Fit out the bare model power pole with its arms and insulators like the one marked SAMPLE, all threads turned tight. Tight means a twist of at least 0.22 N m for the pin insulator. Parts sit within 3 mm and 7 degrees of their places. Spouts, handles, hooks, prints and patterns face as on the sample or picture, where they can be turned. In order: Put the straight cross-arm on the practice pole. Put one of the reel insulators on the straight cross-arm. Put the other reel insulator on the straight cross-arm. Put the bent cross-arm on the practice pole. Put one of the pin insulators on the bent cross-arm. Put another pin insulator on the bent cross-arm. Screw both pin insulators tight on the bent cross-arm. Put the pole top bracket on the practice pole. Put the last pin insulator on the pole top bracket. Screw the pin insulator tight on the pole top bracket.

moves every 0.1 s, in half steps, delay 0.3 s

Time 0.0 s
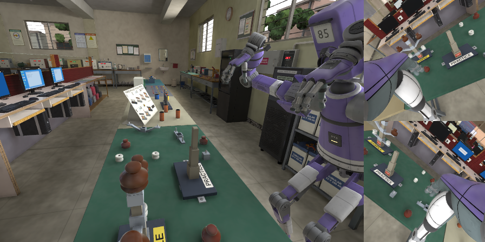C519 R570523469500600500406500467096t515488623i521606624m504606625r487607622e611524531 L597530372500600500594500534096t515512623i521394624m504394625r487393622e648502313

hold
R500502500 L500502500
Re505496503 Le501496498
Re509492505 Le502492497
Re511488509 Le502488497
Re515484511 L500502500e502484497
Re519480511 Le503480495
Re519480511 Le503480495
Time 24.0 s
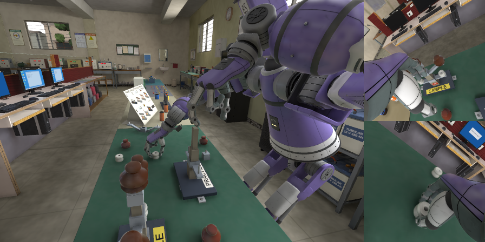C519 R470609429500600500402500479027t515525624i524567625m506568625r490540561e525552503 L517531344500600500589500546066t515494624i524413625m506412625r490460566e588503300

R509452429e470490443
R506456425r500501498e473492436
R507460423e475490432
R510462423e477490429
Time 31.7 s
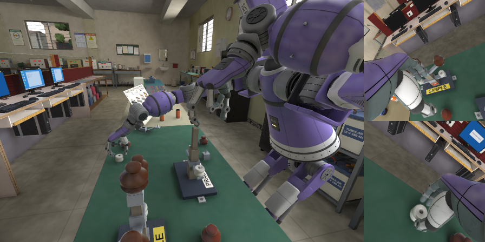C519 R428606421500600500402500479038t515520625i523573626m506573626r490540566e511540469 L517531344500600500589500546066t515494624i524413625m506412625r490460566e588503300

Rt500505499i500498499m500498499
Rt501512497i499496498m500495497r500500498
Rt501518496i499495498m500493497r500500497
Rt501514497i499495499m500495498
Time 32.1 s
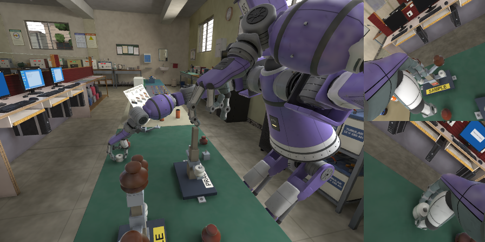C519 R428609421500600500402500479030t515522625i524567626m506567626r490540566e511541468 L517531344500600500589500546066t515494624i524413625m506412625r490460566e588503300

Rm500494498r500500497
R502496501r500500497
R510476499500498500500i500494498
R521452496500496500500t501513497r500500497e493470547
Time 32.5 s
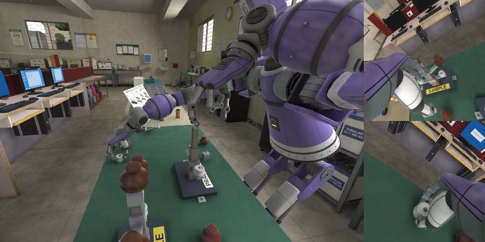C519 R428609421500600500402500479028t515524624i523567625m506567625r490540563e511541468 L517531344500600500589500546066t515494624i524413625m506412625r490460566e588503300

R549442491500492500500t501514497i499493498m499493498
R580448489500490500500t501516496m499492497r500501497
R595456488500488500500t501517495i499492498
R598460487501488498500t501517496r500501498
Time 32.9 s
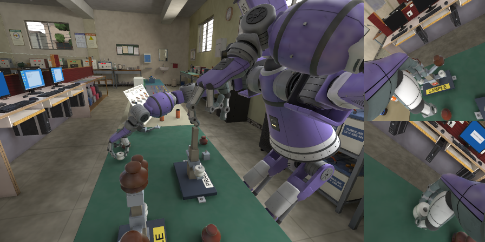C519 R430604421500600500403500478028t515524624i524567625m507567625r490540560e511539473 L517531344500600500589500546066t515494624i524413625m506412625r490460566e588504300

R601464485499488497500r500501498e509480552
R602466483499488497500
R600468487501488498500
R601466485501488498500
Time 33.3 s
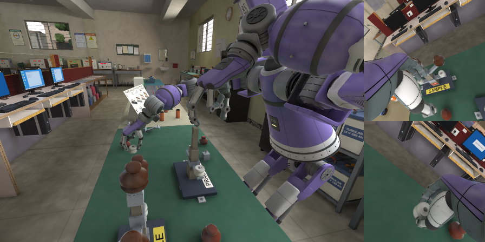C519 R448594418499600500405499470027t516525624i524567625m506567625r490541557e512534489 L517531344500600500589500546066t515494624i524413625m506412625r490460566e588504300

R601466485499488497500e506486522
R600468484501488498500e503484515
R599468486501488498500e502488508
R600466484500488500500e500492500
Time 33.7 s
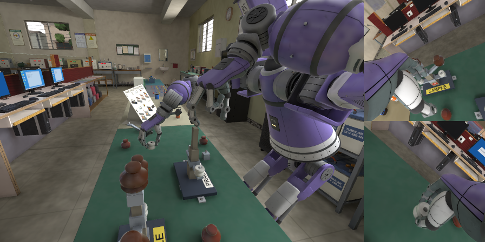C519 R470587415499600500408499462027t515525624i524566625m506567625r490542556e514531497 L517531344500600500589500546066t515494624i524413625m506412625r490460566e588504300

R600470484501488498500e496490495
R600476484501488498500e493492489
R580490486501490498500e493500484
R556504491501492498500e495508488
